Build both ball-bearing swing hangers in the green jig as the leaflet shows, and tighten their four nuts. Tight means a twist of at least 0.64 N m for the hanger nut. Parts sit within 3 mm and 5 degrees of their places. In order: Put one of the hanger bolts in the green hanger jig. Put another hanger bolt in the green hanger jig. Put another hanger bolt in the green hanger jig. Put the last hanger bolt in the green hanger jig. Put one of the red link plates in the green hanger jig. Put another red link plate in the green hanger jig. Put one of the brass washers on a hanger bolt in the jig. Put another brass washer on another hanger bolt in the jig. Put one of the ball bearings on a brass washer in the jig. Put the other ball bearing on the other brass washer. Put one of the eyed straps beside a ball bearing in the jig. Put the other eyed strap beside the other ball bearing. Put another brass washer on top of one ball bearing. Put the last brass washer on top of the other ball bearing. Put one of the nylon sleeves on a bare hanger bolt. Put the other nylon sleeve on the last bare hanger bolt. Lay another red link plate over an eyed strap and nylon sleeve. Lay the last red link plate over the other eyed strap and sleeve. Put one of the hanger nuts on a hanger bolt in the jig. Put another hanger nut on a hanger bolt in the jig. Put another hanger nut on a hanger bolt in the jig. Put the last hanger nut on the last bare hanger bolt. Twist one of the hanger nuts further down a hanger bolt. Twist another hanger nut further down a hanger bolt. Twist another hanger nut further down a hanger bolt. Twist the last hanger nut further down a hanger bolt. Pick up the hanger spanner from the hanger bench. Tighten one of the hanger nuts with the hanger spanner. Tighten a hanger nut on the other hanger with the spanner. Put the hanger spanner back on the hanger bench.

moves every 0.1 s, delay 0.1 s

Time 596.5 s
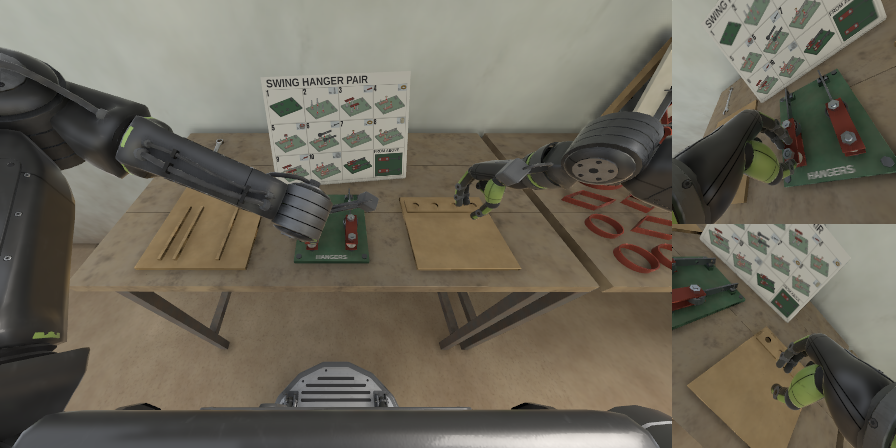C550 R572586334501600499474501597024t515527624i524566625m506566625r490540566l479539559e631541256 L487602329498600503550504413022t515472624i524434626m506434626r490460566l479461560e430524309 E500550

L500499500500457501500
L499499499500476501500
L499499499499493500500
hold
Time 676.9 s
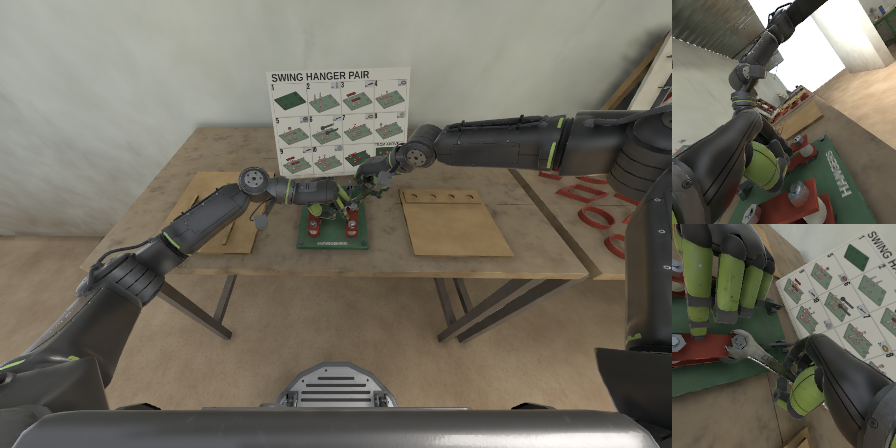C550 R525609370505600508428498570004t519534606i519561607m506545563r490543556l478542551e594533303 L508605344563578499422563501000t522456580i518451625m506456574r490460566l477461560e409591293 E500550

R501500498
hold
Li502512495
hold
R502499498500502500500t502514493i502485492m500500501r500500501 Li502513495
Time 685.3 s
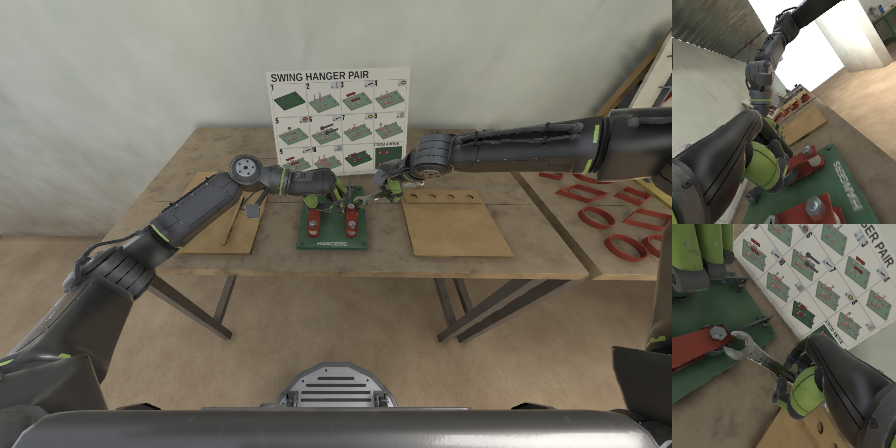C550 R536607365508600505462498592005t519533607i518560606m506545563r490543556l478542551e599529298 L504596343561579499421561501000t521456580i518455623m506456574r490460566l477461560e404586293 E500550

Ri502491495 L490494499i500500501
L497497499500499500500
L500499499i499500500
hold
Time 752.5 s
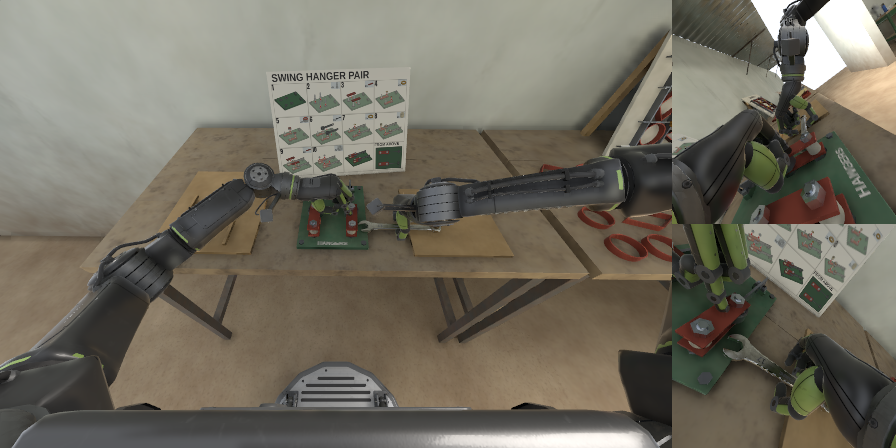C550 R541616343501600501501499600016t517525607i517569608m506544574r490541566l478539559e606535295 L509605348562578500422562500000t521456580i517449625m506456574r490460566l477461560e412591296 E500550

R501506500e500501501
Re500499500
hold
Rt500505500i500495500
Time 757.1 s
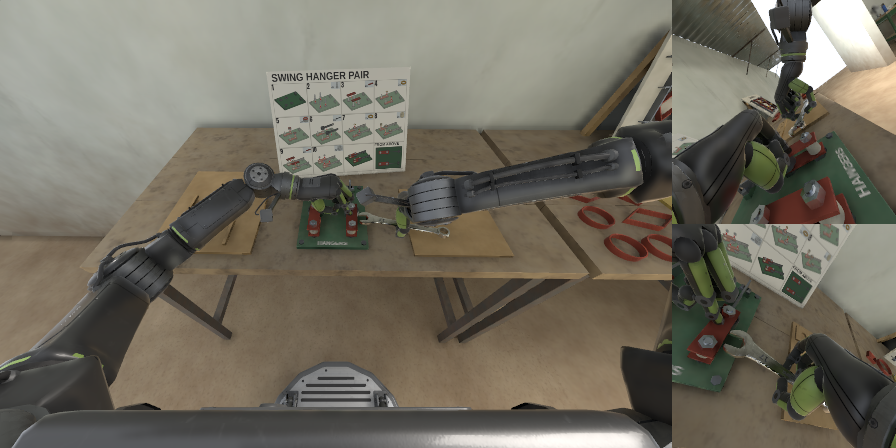C550 R539607337502600501520499598004t518533606i518560608m506545563r490543556l478542551e603528296 L509605348562578500422562500000t521456580i517449625m506456574r490460566l477461560e412591296 E500550

R499502503500491502500
R499502502500492502500
R498502502500494501500
R497502501500496501500
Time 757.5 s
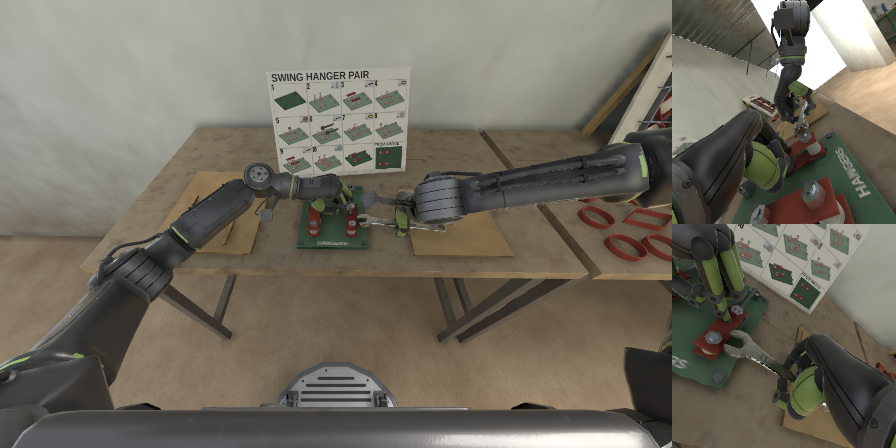C550 R538608338499600501508499600004t518533606i518560608m506545563r490543556l478542551e606530294 L509605348562578500422562500000t521456580i517449625m506456574r490460566l477461560e412591296 E500550

R498503500
R499503500 Li500500499
R499502500
Rt500509496
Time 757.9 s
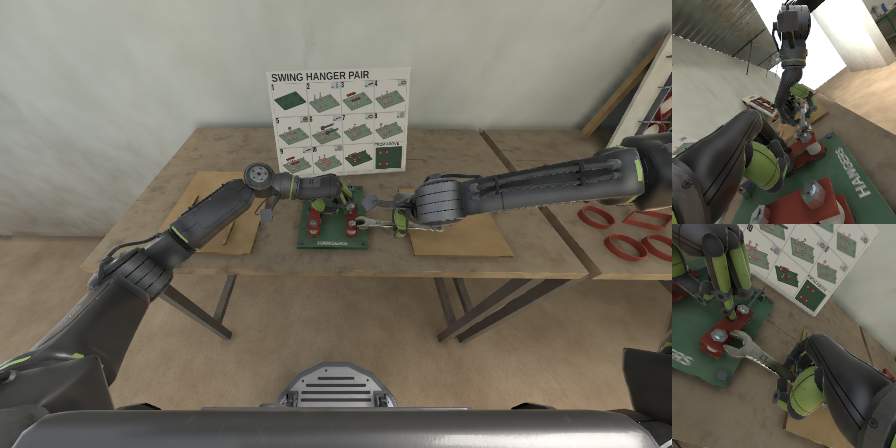C550 R538609338499600501507499600004t518533606i518560608m506545563r490543556l478542551e605531295 L509605348562578500422562500000t521456580i517449625m506456574r490460566l477461560e412591296 E500550

hold
hold
R500498499500499498500e497494501
R500497499500499497500
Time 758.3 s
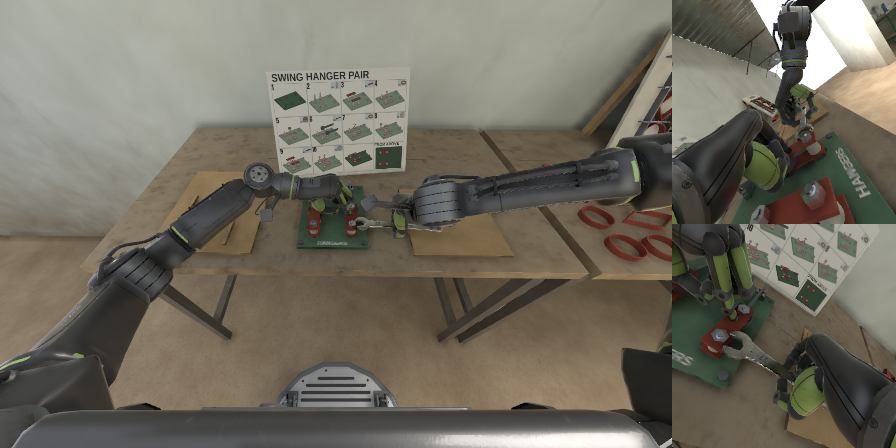C550 R537609338500600501506499600005t518532607i518559608m506545563r490543556l478542551e605530295 L509605348562578500422562500000t521456580i517450625m506456574r490460566l477461560e412591296 E500550

R499497500500500497500
R498497500500500498500
R498498501
R499499503500499500500
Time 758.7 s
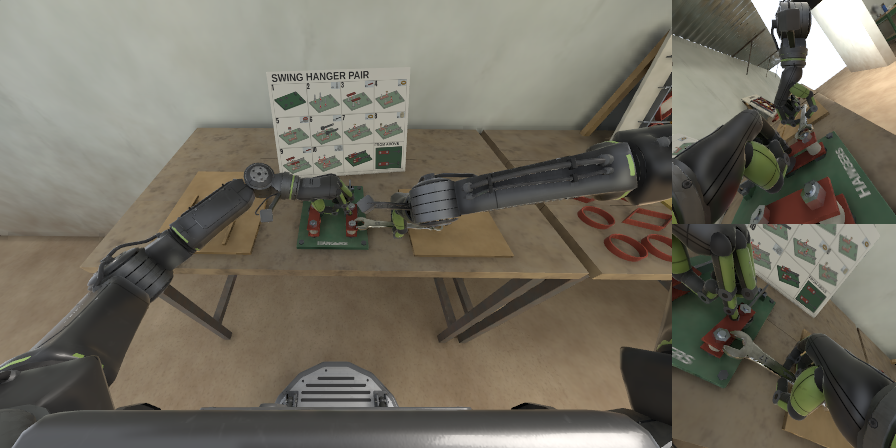C550 R537609338503600501506499600005t518532607i518559608m506545563r490543556l478542551e603529296 L509605348562578500422562500000t521456580i517449625m506456574r490460566l477461560e412591296 E500550

R499499505500496500500 Li500499500
R499499507500493500500
R499499508500491500500
R499499507500490500500
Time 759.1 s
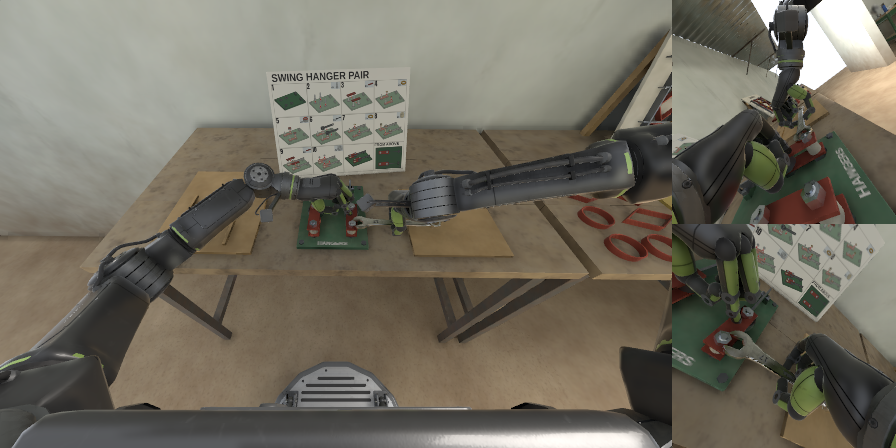C550 R536609341503600501496499600005t518532607i518559608m506545563r490543556l478542551e604529295 L509605348562578500422562500000t521456580i517449625m506456574r490460566l477461560e412591296 E500550

R499499507500490501500
R499499507500492501500
R498499504500494500500
R497499502500495500500
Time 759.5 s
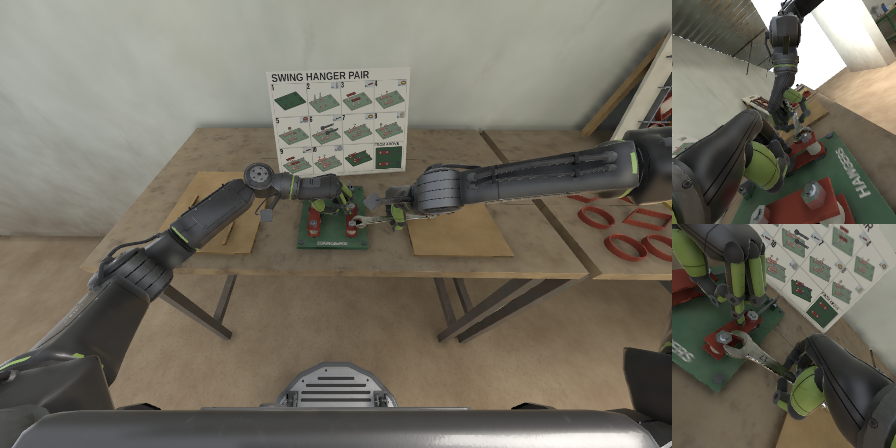C550 R535609344502600501484500599005t518532607i518559608m506545563r490543556l478542551e605530294 L509605348562578500422562500000t521456580i517449625m506456574r490460566l477461560e412591296 E500550

R497499502500495500500
R497499502501496500500
R498499498501500500500e498497501
R499499495500504500500
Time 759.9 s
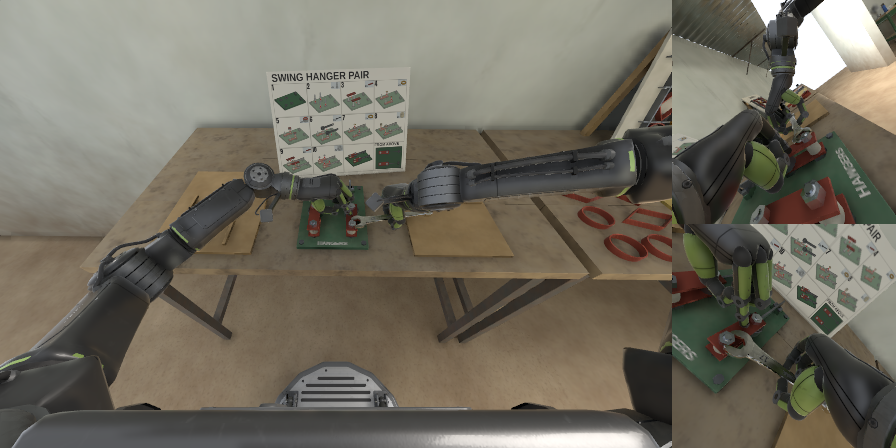C550 R534609344502600502480499598005t518532607i518559608m506545563r490543556l478542551e605529295 L509605348562578500422562500000t521456580i517449625m506456574r490460566l477461560e412591296 E500550

R499498496500502500500 Li499499500
R499499498
hold
R500499500
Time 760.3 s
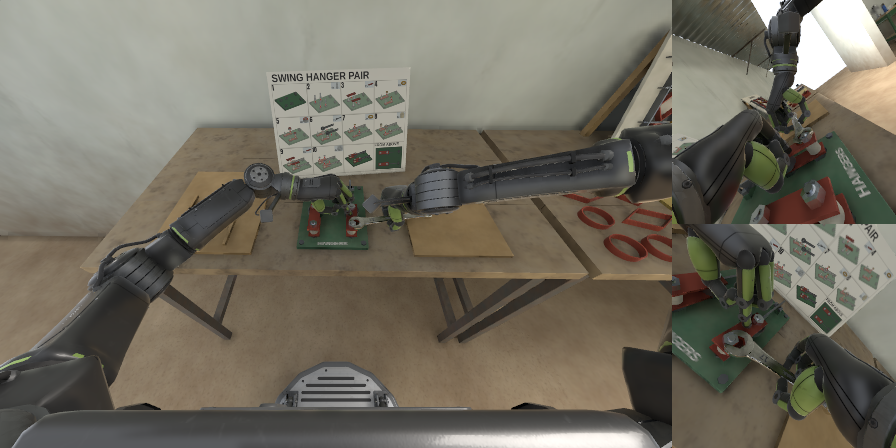C550 R534609344502600501482499598005t518532607i518559608m506545563r490543556l478542551e604529295 L509605348562578500422562500000t521456580i517449625m506456574r490460566l477461560e412591296 E500550

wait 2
R497499498500499500500
R494499496499500500500
R496499493500506500500
R500499490500512500500
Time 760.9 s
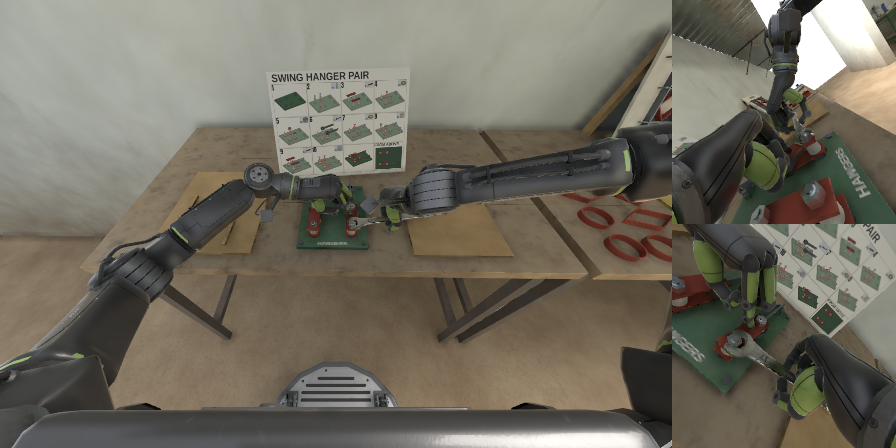C550 R532609342503600501485499599005t518532607i518559608m506545563r490543556l478542551e603529296 L509605348562578500422562500000t521456580i517449625m506456574r490460566l477461560e412591296 E500550

R501499488500514500500
R501500488500514500500
R501500489499509500500t501507496e492497504
Rt501506497i503487493
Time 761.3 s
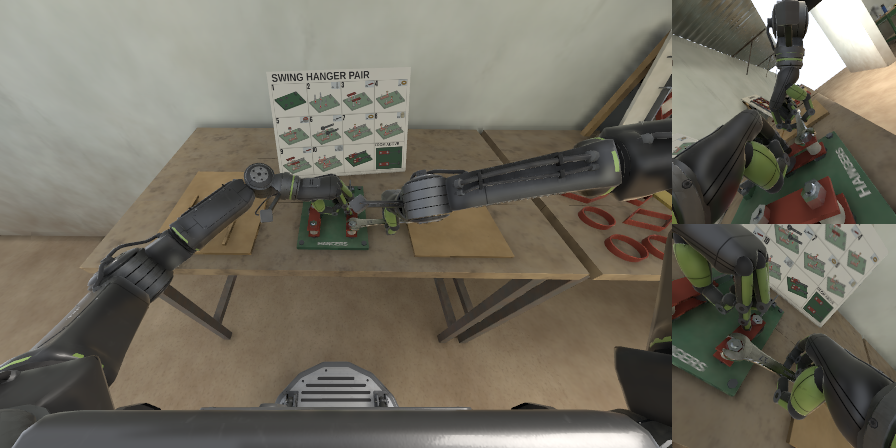C550 R533609339503600501503499600004t517534606i518562609m506545563r490543556l478542551e600528298 L509605348562578499422562500000t521456580i517449625m506456574r490460566l477461560e412591295 E500550

R501500494
hold
R501501494500500500500t501508496i502483491
R500500491500504500500t502516491i503477485m500500501r500500501l500500501 Li500500499
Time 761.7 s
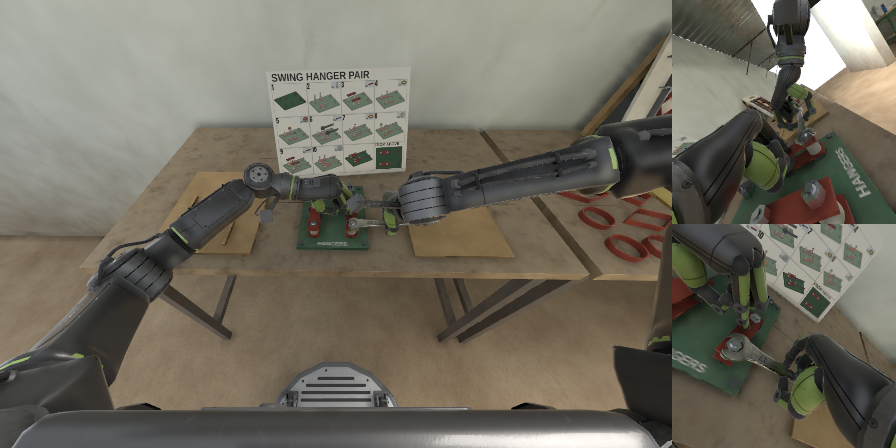C550 R533608338503600501504499600004t517535606i519562609m506545563r490543556l478542551e600528298 L509605348562578499422562500000t521456580i517449625m506456574r490460566l477461560e412591295 E500550

R500500489499508500500t502519488i504474481
R500500491t503519488m499500500r499500500
Rm500500499r500500499l501500500
R501501494500500500500t503518489i505475483
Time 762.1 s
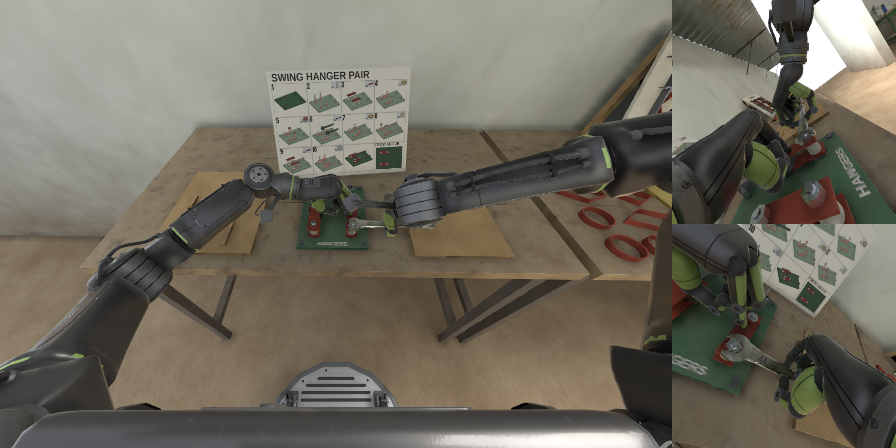C550 R533608337503600500512499599002t517536605i519562608m506545563r490543557l478542552e598528299 L509605348562578499422562500000t521456580i517449625m506456574r490460566l477461560e412591295 E500550

hold
hold
R500500492499503500500
R500500490499505500500
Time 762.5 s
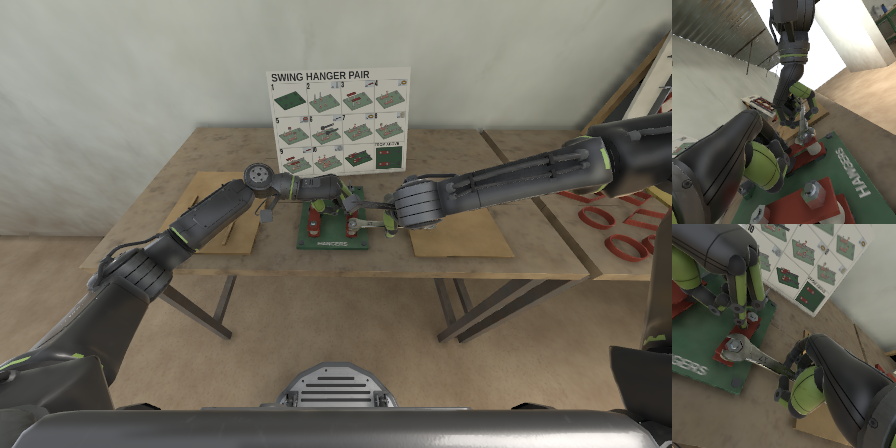C550 R533608337503600501513499599002t517536605i518562608m506545563r490543556l478542551e597528299 L509605348562578499422562500000t521456580i517449625m506456574r490460566l477461560e412591295 E500550

R500500491499504500500
hold
hold
R500501491500503500500
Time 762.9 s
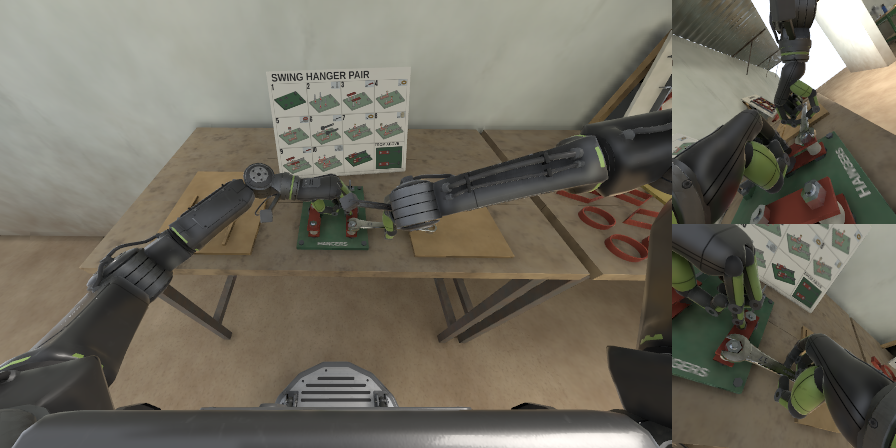C550 R532608336503600500518499598002t517536605i518562608m506545563r490543556l478542551e597528300 L509605348562578499422562500000t521456580i517449625m506456574r490460566l477461560e412591295 E500550

R500501489500506500500
R500500490
R500500493499501500500
hold
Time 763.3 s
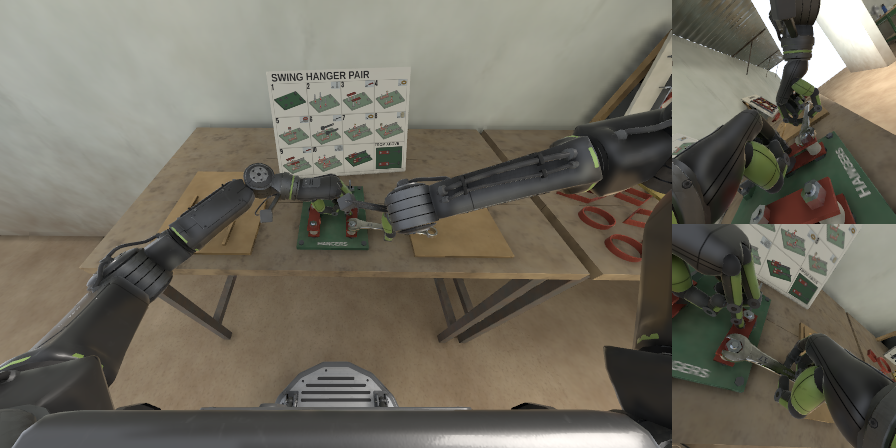C550 R532608334503600501524499597002t517536605i518562608m506545563r490543556l478542551e595528301 L509605348562578499422562500000t521456580i517449625m506456574r490460566l477461560e412591295 E500550

hold
R500500491499504500500
R499500489499507500500
hold
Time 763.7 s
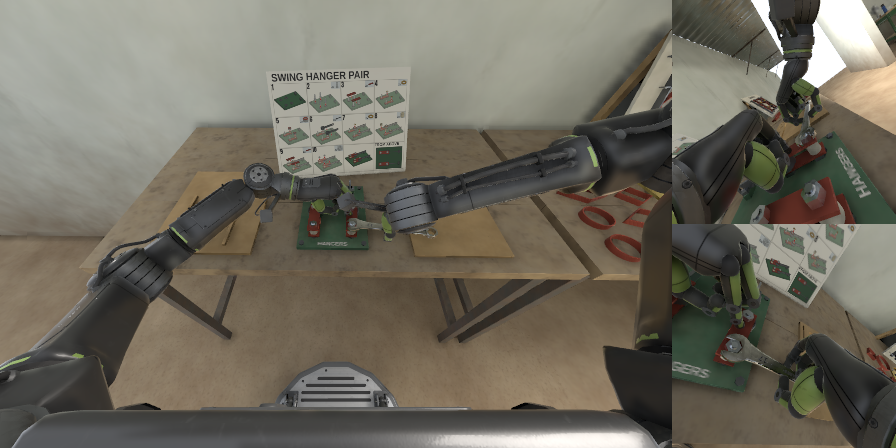C550 R532608333503600500529499596002t517536605i518562608m506545563r490543556l478542551e594528301 L509605348562578499422562500000t521456580i517449625m506456574r490460566l477461560e412591295 E500550

hold
R500501493
hold
R500500493500500500500
R499500492500503500500t504518490i506475482
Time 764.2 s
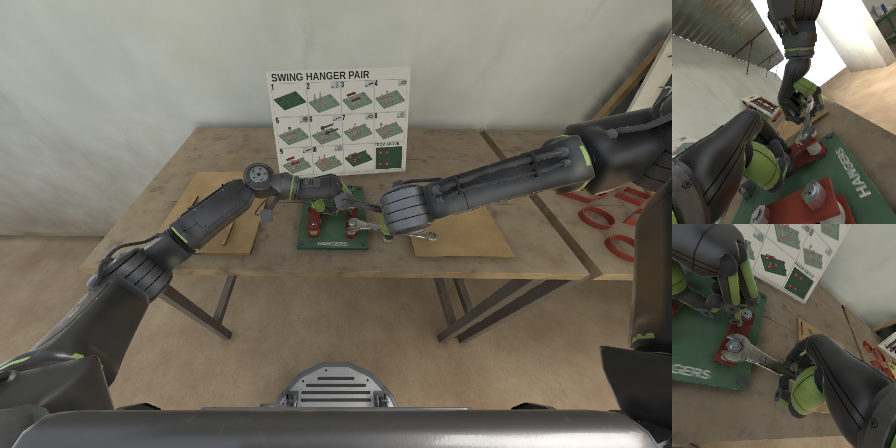C550 R532608333503600500530499595002t517536605i518562608m506545563r490543556l478542551e593528302 L509605348562578499422562500000t521456580i517450625m506456574r490460566l477461560e412591295 E500550

R499500490499505500500e491497503 Li500499500
R499501491
hold
hold
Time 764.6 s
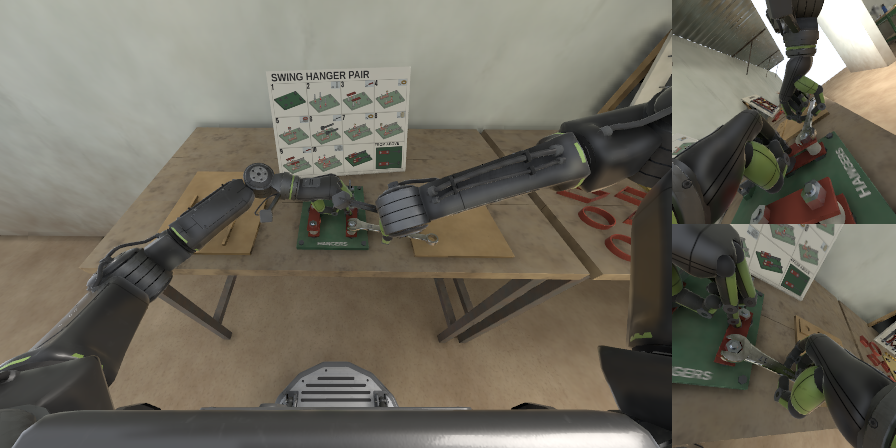C550 R532608332503600500535499594002t517536606i518562608m506545563r490543556l478542551e591527302 L509605348562578499422562500000t521456580i517449625m506456574r490460566l477461560e412591295 E500550

hold
R499500492499503500500
R498500490499506500500 Li499499500
hold
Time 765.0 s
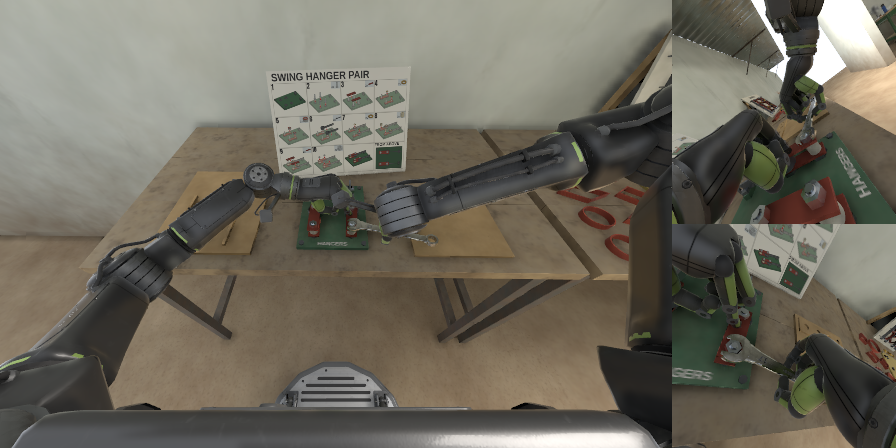C550 R531608331503600499539499592002t517536606i518562608m506545563r490543556l478542551e590528303 L509605348562578499422562500000t521456580i517449625m506456574r490460566l477461560e412591295 E500550

hold
hold
R498500491500503500500
R498500489500505499500
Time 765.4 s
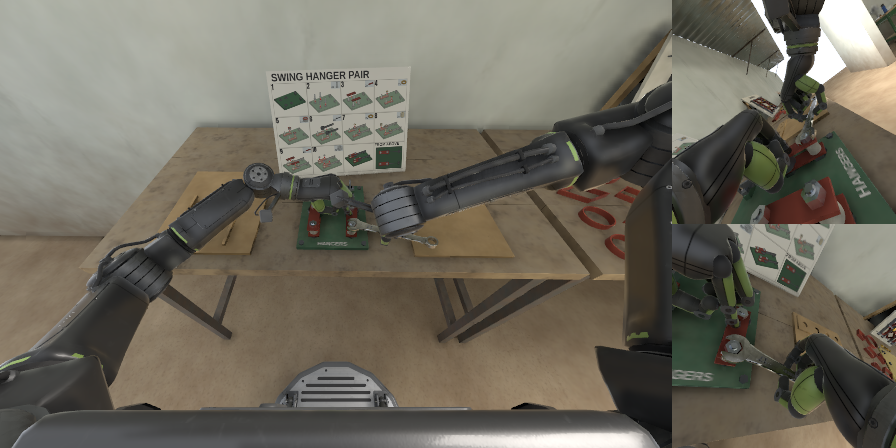C550 R531608330503600500543499590002t517536606i518562608m506545563r490543556l478542551e589528303 L509605348562578499422562500000t521456580i517449625m506456574r490460566l477461560e411591295 E500550

R498501491499503499500
R499501493499501500500
hold
hold
